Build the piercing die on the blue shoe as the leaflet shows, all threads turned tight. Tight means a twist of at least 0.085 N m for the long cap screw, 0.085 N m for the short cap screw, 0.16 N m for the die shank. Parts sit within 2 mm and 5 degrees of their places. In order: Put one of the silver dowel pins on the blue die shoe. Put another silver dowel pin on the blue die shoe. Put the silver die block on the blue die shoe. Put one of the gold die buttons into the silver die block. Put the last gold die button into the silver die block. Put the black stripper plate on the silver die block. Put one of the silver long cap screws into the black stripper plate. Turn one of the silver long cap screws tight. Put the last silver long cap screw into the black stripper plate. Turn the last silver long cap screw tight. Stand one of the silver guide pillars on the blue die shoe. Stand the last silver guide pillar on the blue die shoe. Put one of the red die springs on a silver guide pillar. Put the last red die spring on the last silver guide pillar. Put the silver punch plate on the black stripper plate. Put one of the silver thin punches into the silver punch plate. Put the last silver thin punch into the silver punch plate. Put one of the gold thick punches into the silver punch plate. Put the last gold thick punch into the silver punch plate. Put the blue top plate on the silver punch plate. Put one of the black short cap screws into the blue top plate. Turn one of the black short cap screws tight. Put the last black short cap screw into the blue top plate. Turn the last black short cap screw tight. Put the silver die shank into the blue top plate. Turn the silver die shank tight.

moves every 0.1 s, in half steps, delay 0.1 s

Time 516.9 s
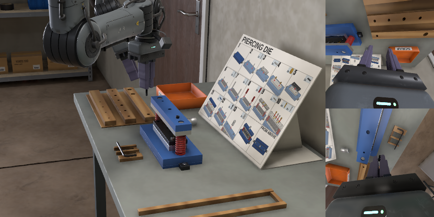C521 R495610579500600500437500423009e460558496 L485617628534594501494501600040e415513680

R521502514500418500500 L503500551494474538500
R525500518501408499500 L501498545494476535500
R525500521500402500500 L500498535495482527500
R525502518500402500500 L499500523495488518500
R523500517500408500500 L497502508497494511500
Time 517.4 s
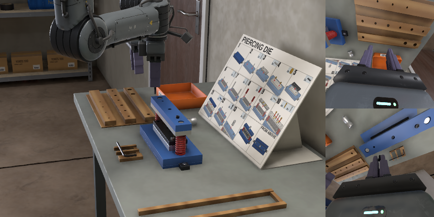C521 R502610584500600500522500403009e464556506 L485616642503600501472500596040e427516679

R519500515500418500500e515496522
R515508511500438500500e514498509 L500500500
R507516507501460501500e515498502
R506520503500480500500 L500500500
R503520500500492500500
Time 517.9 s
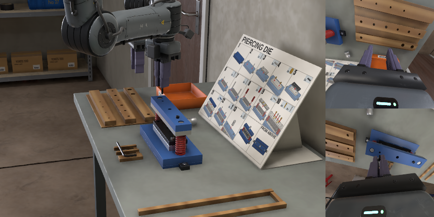C521 R506612587500600500573500432008e468555509 L485616643500600500470500595040e428516679

R501512499
R500504500
hold
hold
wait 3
R500506500
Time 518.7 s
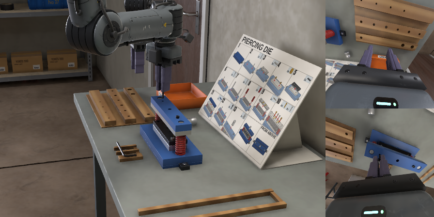C521 R506614587500600500574500433008e469555509 L485616643500600500470500595040e428516679

R499512501
R499512501
R500508500
R500506500
R500504500
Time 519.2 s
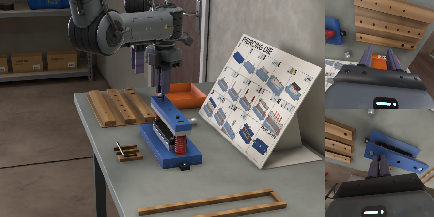C521 R506617587500600500574500433008e471555508 L485616643500600500470500595040e428516679

R500502500
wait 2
R500502500
R500506500
R500508500
R500508500
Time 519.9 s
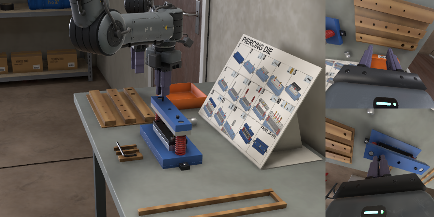C521 R506618587500600500574500433008e471555508 L485616643500600500470500595040e428516679

R500510500
R500510500
R500508500
R500508500
R500508497
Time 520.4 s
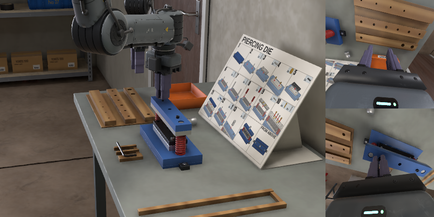C521 R506621587500600500574500433008e473555507 L485616643500600500470500595040e428516679

hold
hold
R499504499500548500500
R499504499500594500500
R499504499500610500500
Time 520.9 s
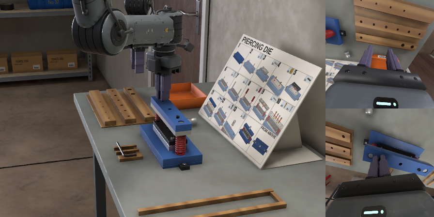C521 R506621587500600500564500423008e472555507 L485616643500600500470500595040e428516679

R499504499500612500500
R497504500500614500500
R497504500500614500500
R497504500500612500500
R497504500500612500500
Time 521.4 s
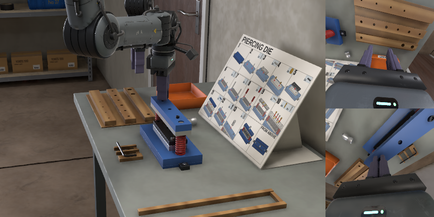C521 R506621587500600500465500406008e468556505 L485616642500600500470500595040e428516679

R499504501501612501500
R497504503501614501500
R497504503500614500500
R497504503500612500500
R499504501501612501500
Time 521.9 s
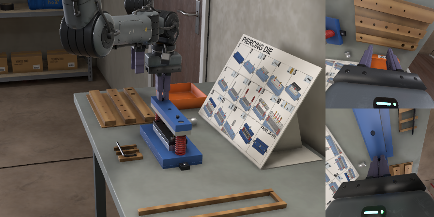C521 R506621587500600500401500485008e466556507 L485616642500600500470500595040e428516679

R500504503501614501500
R500504503500612500500e495498510
R500504503500612500500e500502500
R500504503500614500500e497502500
R500504503500614500500e499500501
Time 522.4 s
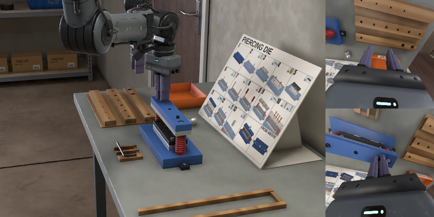C521 R506621587500600500438500578008e465555509 L485616642500600500470500595040e428516679

R501504501501612499500e497500500
R501504501501612499500e497500500
R501504501500612500500e499500501
R501504501500614500500e499500501
R500504500500614500500e497500500
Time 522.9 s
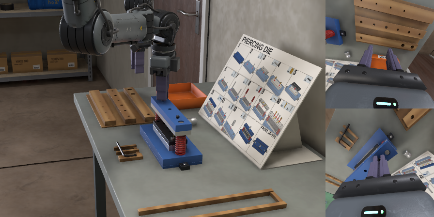C521 R506621587500600500547500588008e466556509 L485616643500600500470500595040e428516679

R500504500500612500500e497500500
R500504500500612500500e497500500
R500504500500614500500e499500501
R500504500500614500500e499500501
R500504500500612500500e500500500
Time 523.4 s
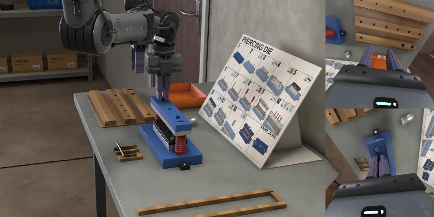C521 R506621587500600500600500502008e465556510 L485616643500600500470500595040e428516679

R499504499500612500500e499500499
R499504499500606500510e499500501
R499504499500566500500
R499504499500524500500
hold
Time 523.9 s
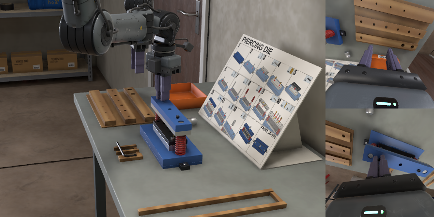C521 R506621587500600500571500429012e465556510 L485616643500600500470500595040e428516679

R499500501500492500500
R500498503500452500500
R500498500500410500500
R501498499500390500500
R501500499500386500500
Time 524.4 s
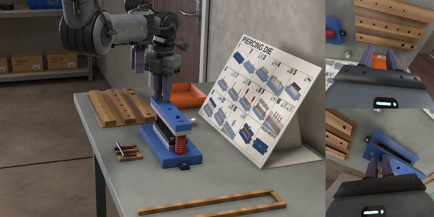C521 R506621587500600500590500456018e466556508 L485616643500600500470500595040e428516679

R501498501500388500500
R500500500500388500500
R499500499501388501500
R499500499501388501500
R500500500500388500500
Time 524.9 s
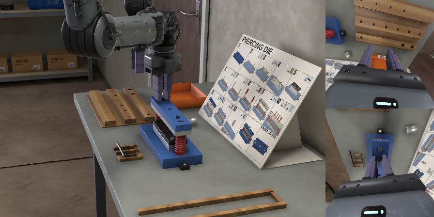C521 R506621587500600500581500559018e467556505 L485616643500600500470500595040e428516679

R501500501500388500500
R501500501500388500500
R499500501500388500500
R500500500499388501500
R500498500499388501500
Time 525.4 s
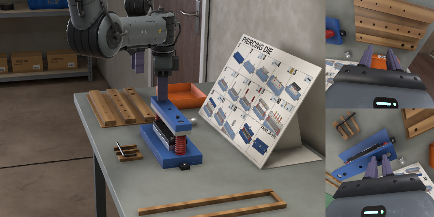C521 R506621587501600500487500599018e471556505 L485616643500600500470500595040e428516679

R500498500500386500500
R500500500500388500500
R500500500499388501500e537486520
R501500501499388501500
R501500501499388501500
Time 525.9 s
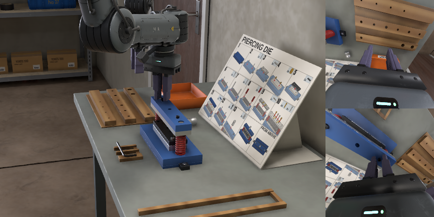C521 R505621587501600500406500535018e478554509 L485616642500600500470500595040e428516679

R500500500499388501500e557478515
R500500500500388500500
R501500499500388500500
R499500499499388501500
R500500500499388501500
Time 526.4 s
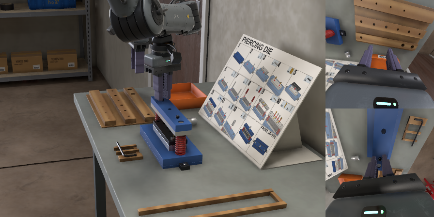C521 R506621587501600500425501434018e493548512 L485616643500600500470500595040e428516679

R501500501499388501500
R500500500500388500500
R500500500501388501500
R500500500500386503500
R501500501500388500500
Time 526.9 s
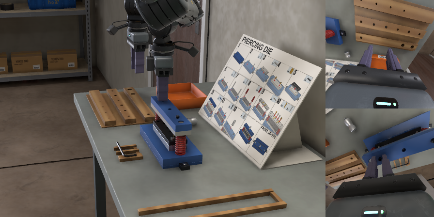C521 R506621587500600500522500403018e506540514 L485616643500600500470500595040e428516679

R499500501500388500500e525476507
R499500499500386500500
R499500501501394501482
R501500501500434500500
R500500500500478500500
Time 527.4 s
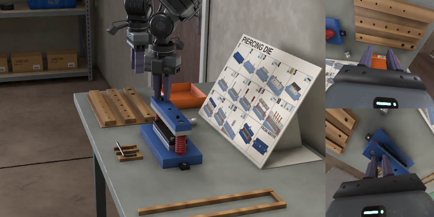C521 R506621587500600500596500471018e513532516 L485616643500600500470500595040e428516679

hold
hold
hold
hold
hold
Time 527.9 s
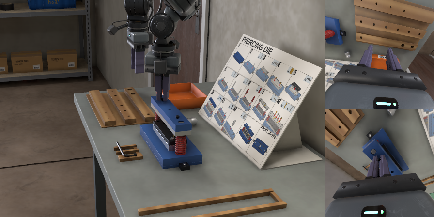C521 R506621587500600500598500481009e514531516 L485616643500600500470500595040e428516679

R499500501500548500500
R499500501500596500500
R499500501500612500500
R499500501500612500500
R499500501500614500500e464532490
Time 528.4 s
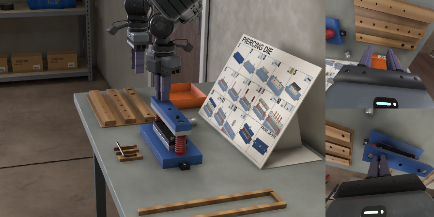C521 R506621587500600500565500424009e510535515 L485616643500600500470500595040e428516679

R499500501500614500500
R499500501501614501500
R499500501501616501500
R499500501500616500500
R499500501500614500500
